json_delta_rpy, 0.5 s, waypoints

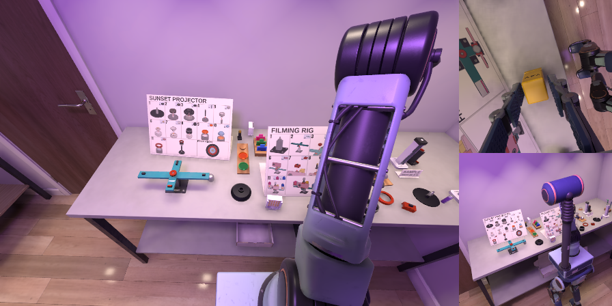R 358 -258 53, 0 -1 -100, -99 11 0, 43. Base. Head 0 46. Camera 1 135 695, 70 0 -72, 0 -100 0

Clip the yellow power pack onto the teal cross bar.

{"arm": {"position": {"x": -0.1, "y": -0.2, "z": 0.1}, "rotation": {"roll": 0.0, "pitch": -0.1, "yaw": 0.0}, "grip": 0.00}, "base": {"forward": -0.1, "left": 0.1, "turn_left": 0.0}}
